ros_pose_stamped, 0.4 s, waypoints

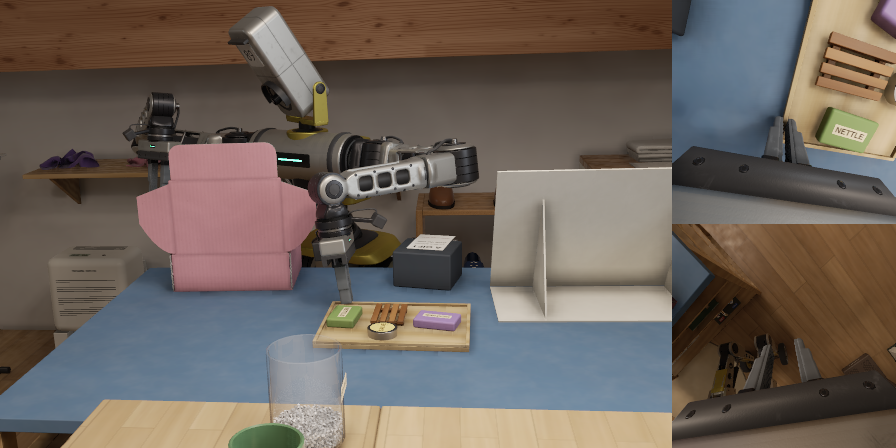R 275 -297 139, 16 -1 -99, -1 -100 1, 30. L 437 390 24, -1 15 -99, 89 45 6, 5. Base. Camera 1634 1267 537, -78 -58 -24, -59 81 -4
right_pose: {position: {x: 0.2750, y: -0.2972, z: 0.1395}, orientation: {x: 0.997, y: -0.003, z: 0.082, w: 0.003}}
right_gripper: {position: 0.0301}
left_pose: {position: {x: 0.4374, y: 0.3903, z: 0.0238}, orientation: {x: -0.519, y: -0.852, z: -0.064, w: 0.043}}
left_gripper: {position: 0.0055}
base: {forward: 0.0000, left: 0.0000, turn_left: 0.000}

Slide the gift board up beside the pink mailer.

right_pose: {position: {x: 0.2747, y: -0.2974, z: 0.1395}, orientation: {x: 0.997, y: -0.007, z: 0.081, w: 0.004}}
left_pose: {position: {x: 0.4361, y: 0.3914, z: 0.0218}, orientation: {x: -0.515, y: -0.854, z: -0.061, w: 0.046}}
left_gripper: {position: 0.0205}
base: {forward: -0.0006, left: 0.0001, turn_left: 0.000}
